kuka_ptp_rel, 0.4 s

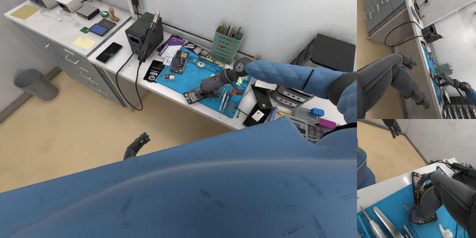R joints 43 54 -69 89 93 -41 -54, 447 -254 759, 0 1 -100, 34 94 1, 28, tips 17 15 108, 27 76 109, 6 44 75, -13 40 67. L joints -21 33 -40 100 20 21 99, 266 69 787, 24 -97 8, -91 -19 37, 96, tips 17 13 122, 29 -106 123, 6 -107 125, -18 -107 121. Torso joints 390. Head -15 66. Camera 103 -16 1370, 39 -10 -91, -26 -97 0

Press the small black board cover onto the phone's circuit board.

R: PTP_REL {A1 0.53, A2 0.99, A3 0.04, A4 2.34, A5 -1.73, A6 0.26, A7 4.05}
R: GRIP(28.9)
L: PTP_REL {A1 -0.06, A2 0.00, A3 0.01, A4 0.01, A5 -0.01, A6 0.05, A7 -0.03}
